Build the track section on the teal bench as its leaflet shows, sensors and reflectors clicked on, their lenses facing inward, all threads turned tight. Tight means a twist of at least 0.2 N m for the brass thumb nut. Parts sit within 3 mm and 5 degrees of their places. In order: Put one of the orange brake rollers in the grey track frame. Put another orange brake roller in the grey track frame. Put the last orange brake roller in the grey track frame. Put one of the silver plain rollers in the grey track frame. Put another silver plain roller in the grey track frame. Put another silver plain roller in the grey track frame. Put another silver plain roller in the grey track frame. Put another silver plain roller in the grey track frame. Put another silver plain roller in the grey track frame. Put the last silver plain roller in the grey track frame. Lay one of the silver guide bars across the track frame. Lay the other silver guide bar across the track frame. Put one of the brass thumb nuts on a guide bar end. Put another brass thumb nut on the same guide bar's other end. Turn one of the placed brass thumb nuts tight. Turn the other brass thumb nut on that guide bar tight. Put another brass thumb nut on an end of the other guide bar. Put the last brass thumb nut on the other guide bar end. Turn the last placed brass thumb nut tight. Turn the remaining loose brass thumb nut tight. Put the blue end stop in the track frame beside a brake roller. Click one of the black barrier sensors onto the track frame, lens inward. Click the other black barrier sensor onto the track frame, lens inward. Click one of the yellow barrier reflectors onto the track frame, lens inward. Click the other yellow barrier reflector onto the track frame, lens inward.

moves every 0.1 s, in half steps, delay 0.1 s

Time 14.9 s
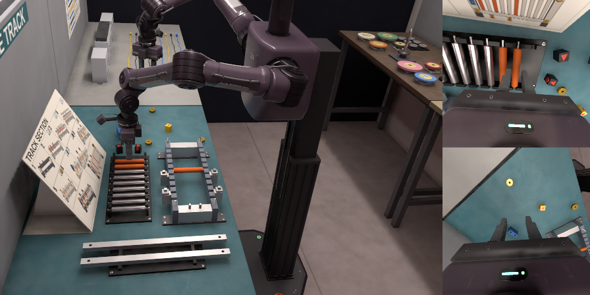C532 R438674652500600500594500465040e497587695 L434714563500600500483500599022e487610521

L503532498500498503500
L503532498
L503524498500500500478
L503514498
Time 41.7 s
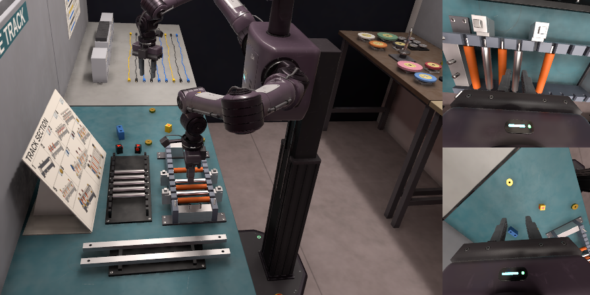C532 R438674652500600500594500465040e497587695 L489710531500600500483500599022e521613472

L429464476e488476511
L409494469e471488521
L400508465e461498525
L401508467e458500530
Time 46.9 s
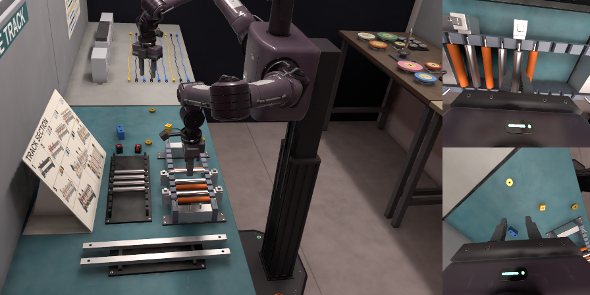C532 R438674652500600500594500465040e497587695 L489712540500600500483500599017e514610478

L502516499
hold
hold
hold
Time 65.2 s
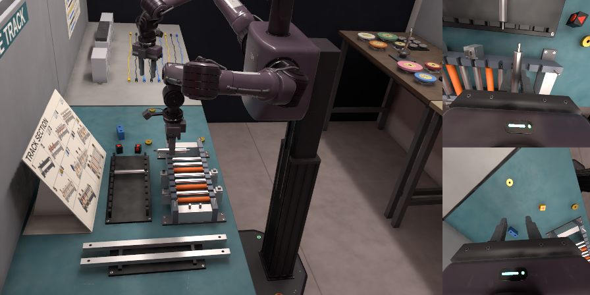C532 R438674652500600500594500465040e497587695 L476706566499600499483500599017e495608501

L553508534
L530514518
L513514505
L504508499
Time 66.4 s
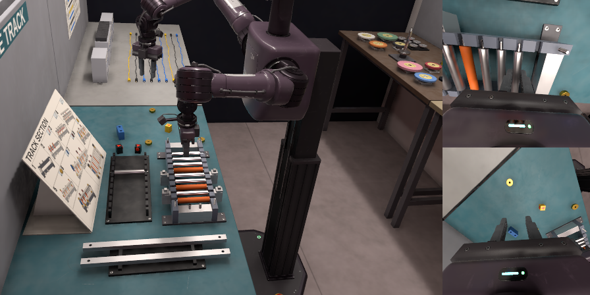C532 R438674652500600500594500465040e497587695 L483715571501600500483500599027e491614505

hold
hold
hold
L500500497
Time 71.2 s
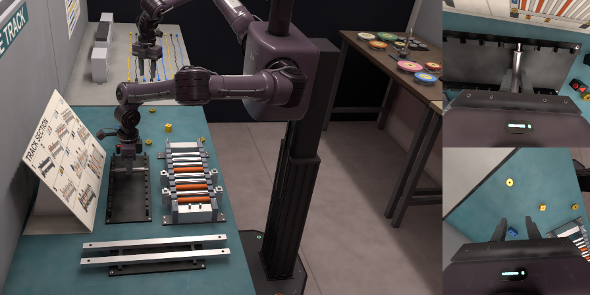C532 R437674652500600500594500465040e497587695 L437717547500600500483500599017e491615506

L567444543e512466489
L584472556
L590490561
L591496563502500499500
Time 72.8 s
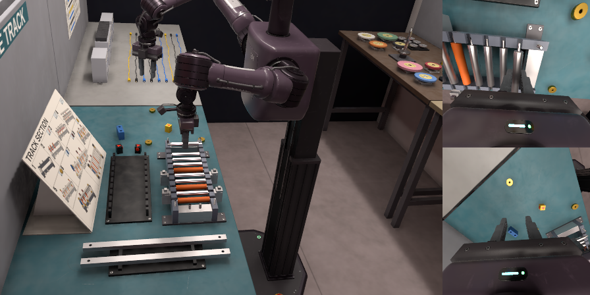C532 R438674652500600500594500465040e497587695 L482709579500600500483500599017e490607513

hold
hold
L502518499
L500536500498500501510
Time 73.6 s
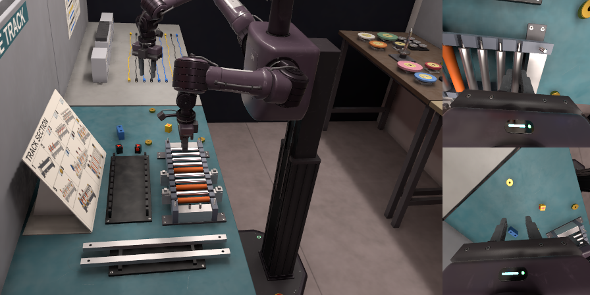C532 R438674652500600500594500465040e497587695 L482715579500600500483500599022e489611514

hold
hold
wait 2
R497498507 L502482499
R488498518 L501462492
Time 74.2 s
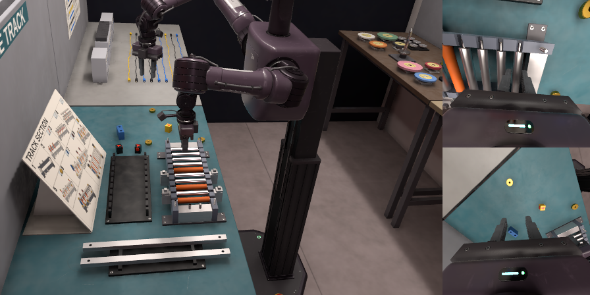C532 R437674653500600500594500465040e497587695 L482714579500600500483500599022e489611514

R475498534 L500444466
R463498548 L499438432500500500512
R459498553 L496458400e552466414
R460498550 L492484378
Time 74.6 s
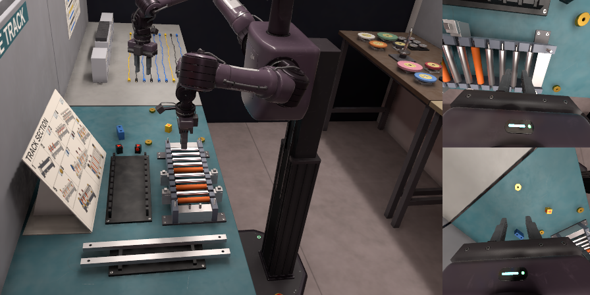C532 R429674663500600499594500465040e496588695 L481703566499600500483500599022e497603500

R470498538e483510490 L492496371
R485498523503500500500e487512495 L492500371
R495498511 L493498373
L494498374
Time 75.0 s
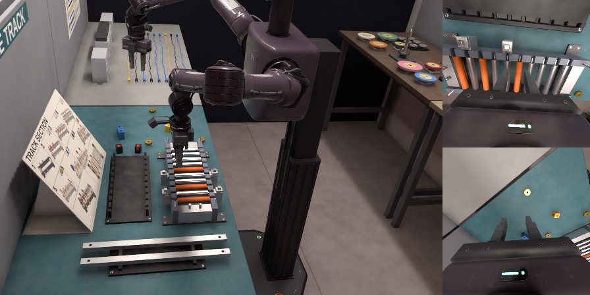C532 R424674669500600500594500465040e494590694 L478702537500600501483499599034e515603479

L493498373
L492498371e574512455
L492498371e567508467
L492498374
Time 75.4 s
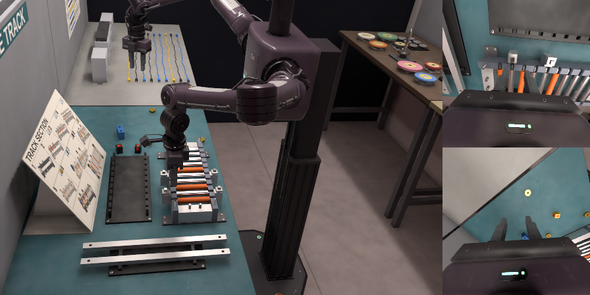C532 R425674669500600500594500465040e494589694 L477702512500600501483499599034e529606470

L492498374
L493500375
L494510377
L491526384
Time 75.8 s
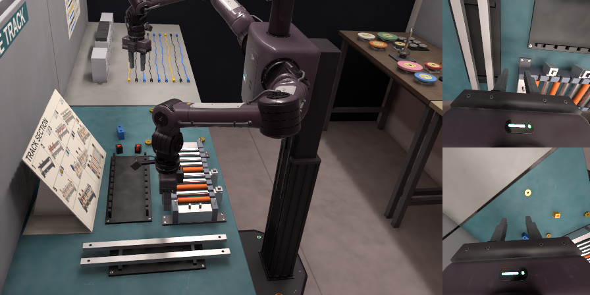C532 R425674669500600500594500465040e494590694 L475702484500600501483499599034e542610464

L494556411e489528498
L497580443e480538499
L499572474e481530501
L498548494e484522502
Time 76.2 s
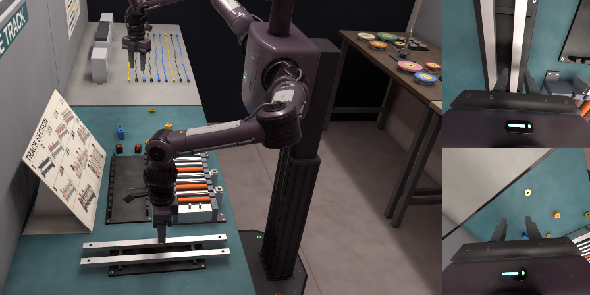C532 R424674669500600500594500465040e494590694 L474718466500600501483499599034e541618463

L500522503e487514502
Le490506502
hold
hold
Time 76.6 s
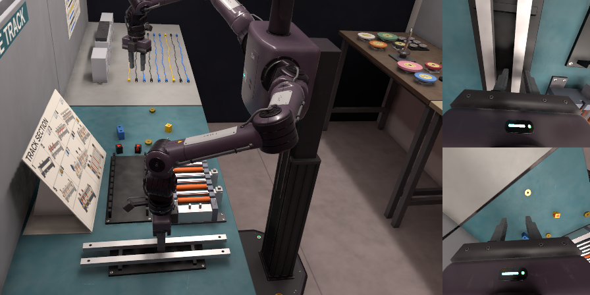C532 R425674669500600500594500465040e494589694 L473721467500600500483500599034e541619463

R501498502
hold
L500498503
L501496504
hold
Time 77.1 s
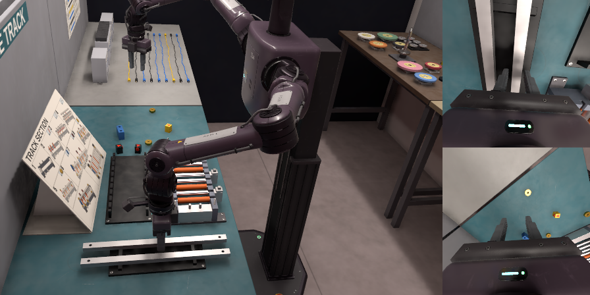C532 R424674669500600500594500465040e494589694 L473721467500600500483500599034e541619463

hold
hold
R503494500 L501494502
R503482500e495488496 L501482502e492484503
R503466500e495470496 L503466500e492464503
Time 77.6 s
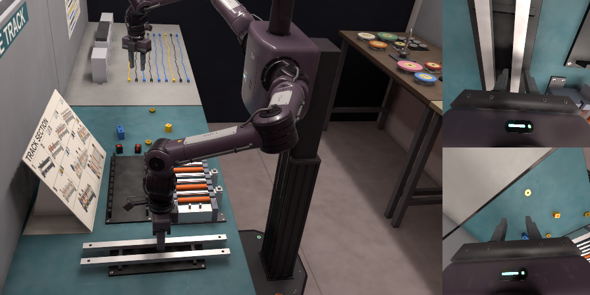C532 R425673669500600500594500465040e494588694 L473720467500600500483500599034e541618463

R504454502e497456495 L504452502e492454503
R504448502e495454493 L502446503e494454502
R504448502e495454493 L501448502e494456502
R501454502e495456493 L503454500e492458503
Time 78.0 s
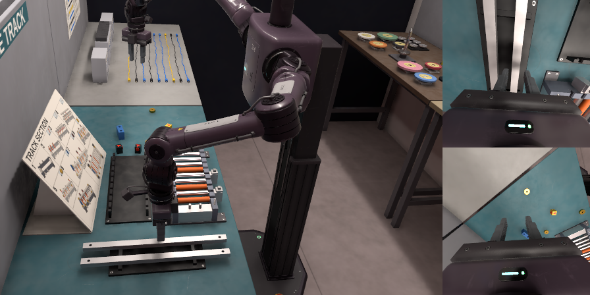C532 R425663669500600500594500465040e494578694 L473709467500600500483500599034e541608463

R501464502e494460495 L503462500e490460502
R503478500e492472496 L501478502e488468504
hold
L503498500
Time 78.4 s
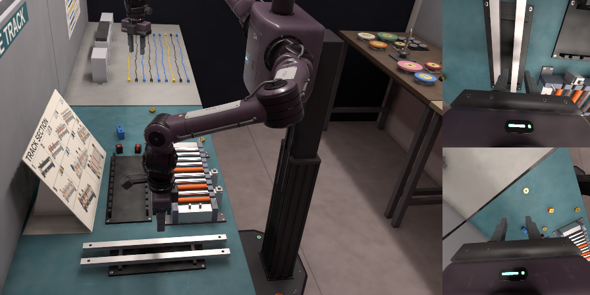C532 R425656669500600500594500465040e494572694 L473703467500600500483500599034e541602463

hold
hold
hold
L503510500
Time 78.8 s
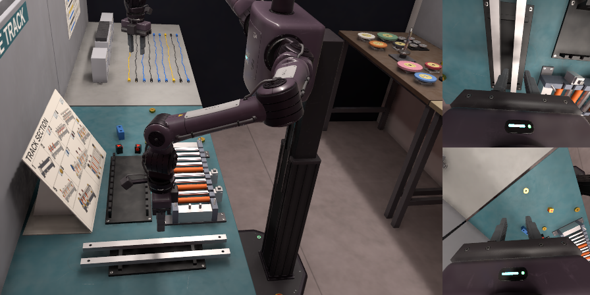C532 R425656669500600500594500465040e494572694 L473703467500600500483500599034e541602463

L503524500
L503538500
L503544500e482522503
L504538502e485520503
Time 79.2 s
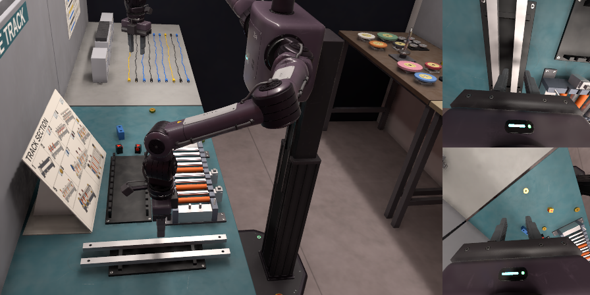C532 R425656669500600500594500465040e494572694 L473711467500600500483500599034e538605464

L503524500e487514506
L501510502
hold
L503500500
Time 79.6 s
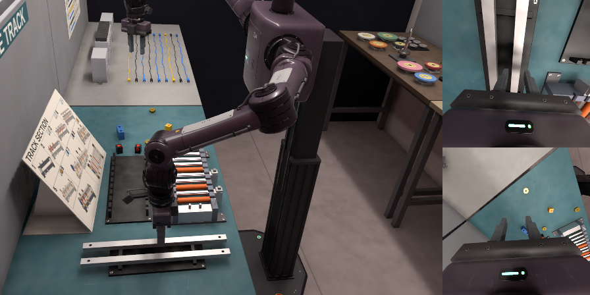C532 R425656669500600500594500465040e494572694 L473714467500600500483500599034e537606464

hold
hold
hold
L503512500
L503526500
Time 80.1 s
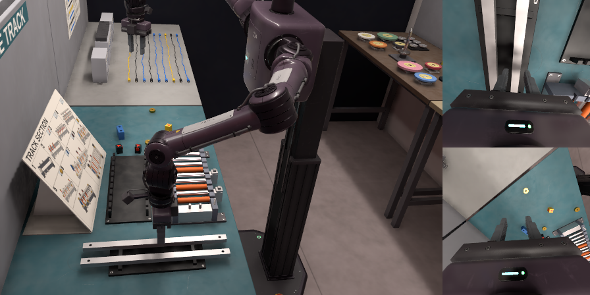C532 R425656669500600500594500465040e494572694 L473716467500600500483500599034e537607464

L503526500499500498500
L501518502500500500466
L501510502
L503504500
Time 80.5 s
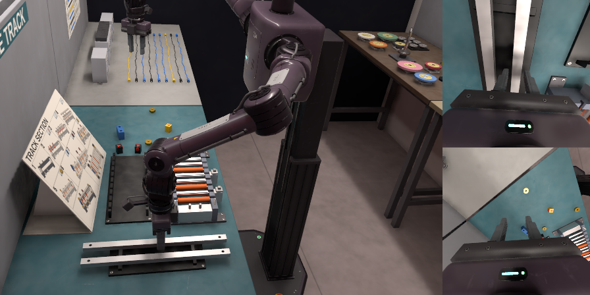C532 R424656669500600500594500465040e494572694 L473720467500600500483500599034e535608465

hold
hold
hold
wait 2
L502480503
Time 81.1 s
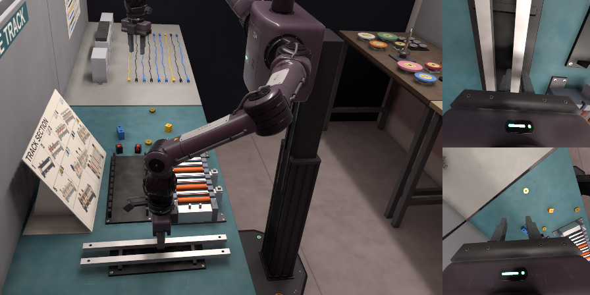C532 R425656669500600500594500465040e494572694 L473721467500600500483500599020e535609465

L501460509500496500500
L501432529500484500500
L501410553500470500500
L501410575498458501500
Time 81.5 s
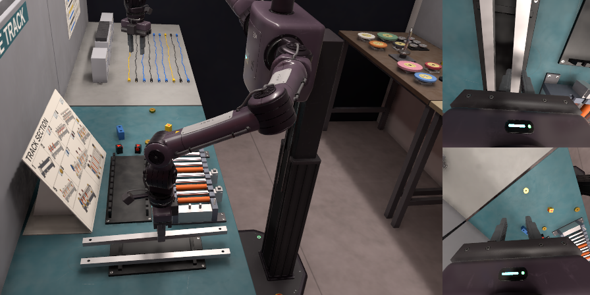C532 R424656668500600500594500465040e494572694 L473710471500600500475500597020e539605463

L502426589499450498500
L501454595499448498500e473486507
L499478596500446500500e464490511
L500492593500446500500e458496513
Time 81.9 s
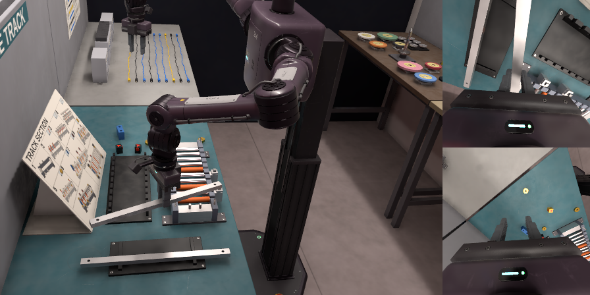C532 R425656669500600500594500465040e494572694 L473697490500600499440501580020e536603464

L501496592500448500500e453502516
L502496594501448502500e451500520
L502498594501446502500
L502496594500446500500
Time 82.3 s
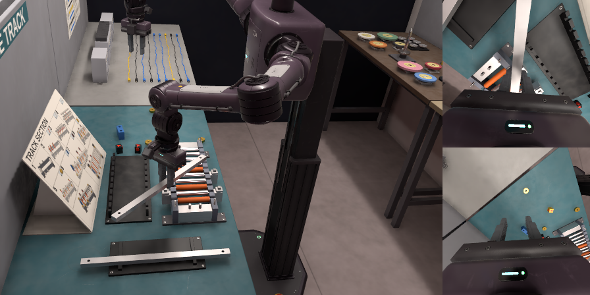C532 R425656669500600500594500465040e494571694 L473697510500600499413500549020e526603469

L502496594502448499500e436490538
L501498592500448500500e436488541
L502498589500448500500e436498548
L503502584500452500500e440498550
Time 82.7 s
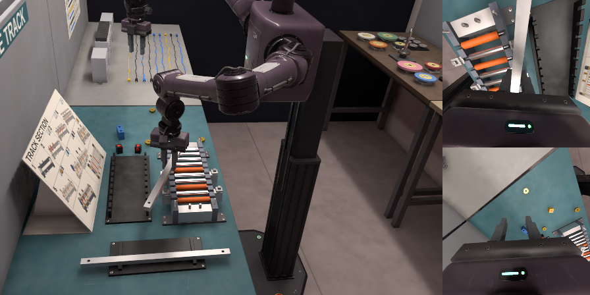C532 R425656669500600500594500465040e494572694 L473697529500600499401500514020e516602475

L502510569501460502500e451498545
L503520539501476502500e469508532
L503526515500490500500e483512514
L504520502e491512509
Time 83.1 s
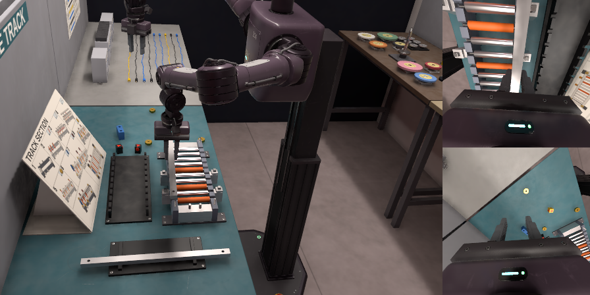C532 R424657669500600500594500465040e494572694 L473701544500600499401500484020e505603484

L502508496e495502506
L503500498
hold
hold
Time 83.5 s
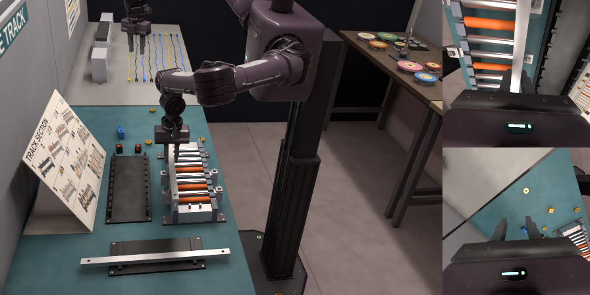C532 R424656669500600500594500465040e494572695 L473703544500600499401500484020e504604485

hold
hold
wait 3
L502498496
L504498495
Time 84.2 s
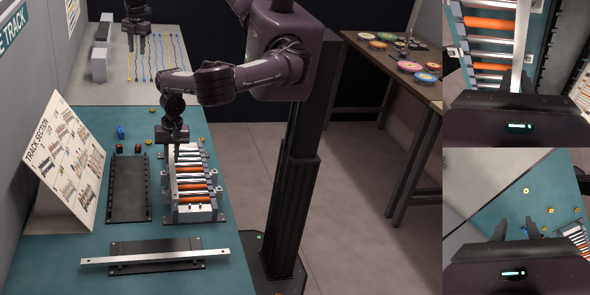C532 R424656669500600500594500465040e494572695 L473703544500600499401500484020e504604485

hold
hold
hold
L503500500500498500500
L501504502
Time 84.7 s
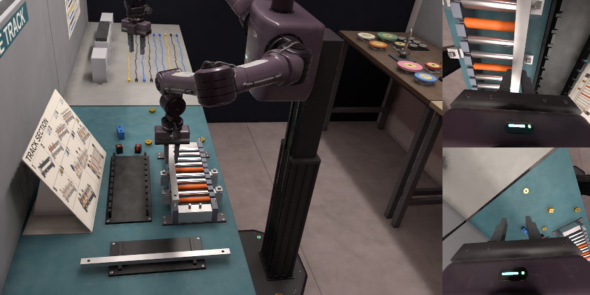C532 R424656669500600500594500465040e494572695 L473703543500600499401500484020e505604484

L500510500
L502514499
L503518498
L503518498501500502500
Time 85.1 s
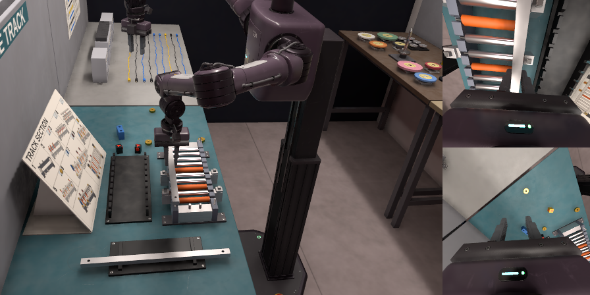C532 R424656669500600500594500465040e494572695 L473706544500600499401500483020e504606485

L502516499
L502512499
L504506499
hold
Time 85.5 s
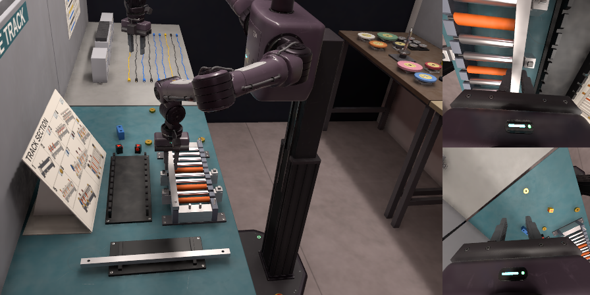C532 R425656669500600500594500465040e494572695 L473710544500600500401500483020e504608485

hold
L502498499
L502500499502500499510
hold
hold
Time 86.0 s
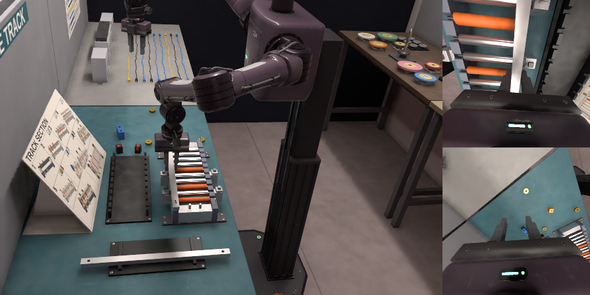C532 R425656669500600500594500465040e494572695 L473710544500600500401500483020e504608485

hold
L502496499
L503484498
L504470492500502500500
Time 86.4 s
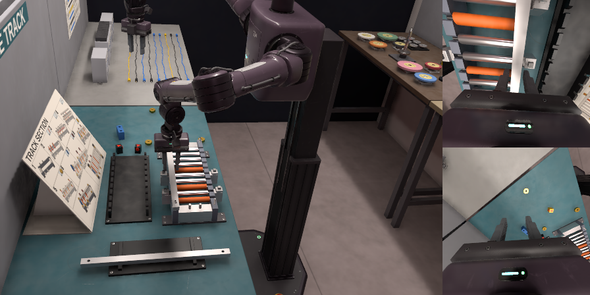C532 R424656669500600500594500465040e494572694 L473710544500600500401500483030e504608485

L506458467500516500500
L504454436500532500504
L505470406500544500500
L506492388500554500500e566480451
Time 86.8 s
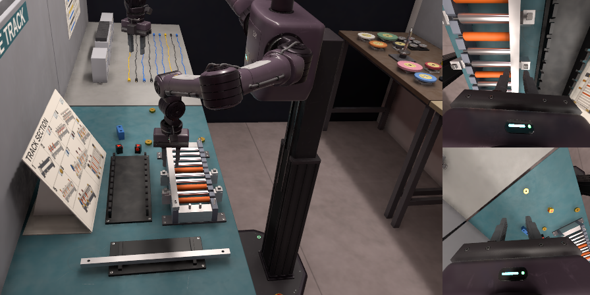C532 R424656669500600500594500465040e494572695 L473702537500600500400500495030e510603479

L507502382500558500500e566486458
R502498499 L506504383500560500500e567494460
L506504383500560500500e561500469
L507504382498560501500e554496476
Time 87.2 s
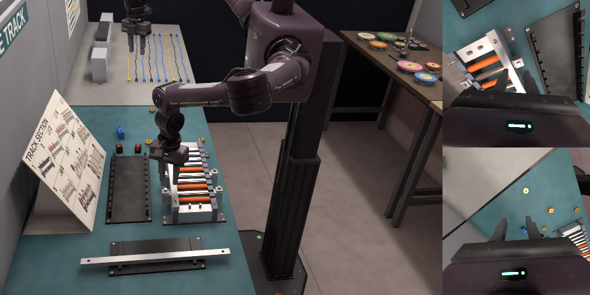C532 R424656669500600500594500465040e494572694 L474701508500600501410500543034e529600467

L506502383498560501500e548504481
L506502383500560500500e545512483
L507504382500560500500e532512490
L506504383498560501500e523506494
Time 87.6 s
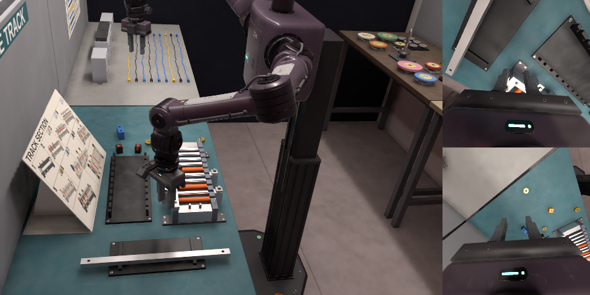C532 R425656669500600500594500465040e494572694 L475703482501600501437500578034e540602463

L505508386498558501500e514512495
L507514392500554500500e502512499
L505532421500542500500e486512500
L501546453498526501500e476522505
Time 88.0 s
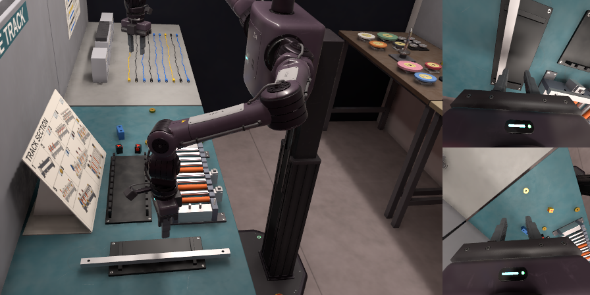C532 R424656669500600500594500465040e494572694 L476705460501600501471499596034e543603463

L501544480498514501500
L502530496
L504514502
L502506503
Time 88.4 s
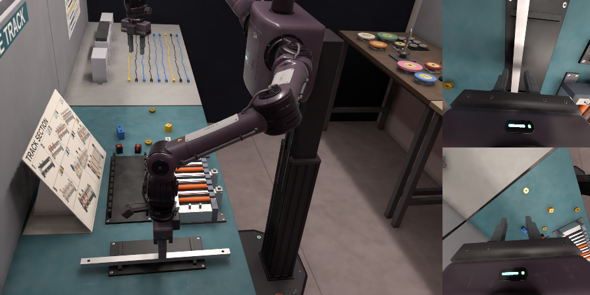C532 R424656669500600500594500465040e494572694 L476714453500600501483499599034e540607463

hold
L501498502
hold
hold
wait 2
